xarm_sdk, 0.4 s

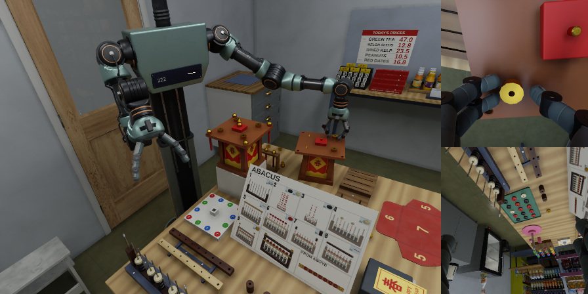R 541 -238 398, 56 0 -83, 0 100 0, 126, tips 0 -75 146, 12 74 147, -12 74 147. L 504 600 198, 0 0 -100, -87 -50 0, 32, tips 0 25 146, 12 -24 147, -12 -24 147. Base. Camera 1142 -350 795, -76 39 -52, 50 86 -8
right.set_servo_cartesian([541.1, -238.0, 398.0, -179.9, 34.3, 180.0])
right.set_gripper_position(850)
right.move_thumb(0.0, -74.9, 145.6)
right.move_index(11.5, 73.7, 146.7)
right.move_middle(-11.5, 73.7, 146.7)
left.set_servo_cartesian([504.0, 599.8, 197.9, -179.9, 0.0, -60.3])
left.set_gripper_position(217)
left.move_thumb(0.0, 25.4, 145.9)
left.move_index(11.5, -23.8, 146.6)
left.move_middle(-11.5, -24.0, 146.6)
base.move(0.0, 0.0, 0.0)

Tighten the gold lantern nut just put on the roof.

right.set_servo_cartesian([540.9, -237.9, 398.2, -179.9, 34.3, 180.0])
right.move_index(11.5, 73.6, 146.8)
right.move_middle(-11.5, 73.6, 146.8)
left.set_servo_cartesian([506.9, 598.6, 198.0, -180.1, 0.0, -7.4])
left.set_gripper_position(216)
left.move_thumb(0.0, 25.3, 146.0)
left.move_index(11.5, -23.5, 146.5)
left.move_middle(-11.5, -23.9, 146.7)
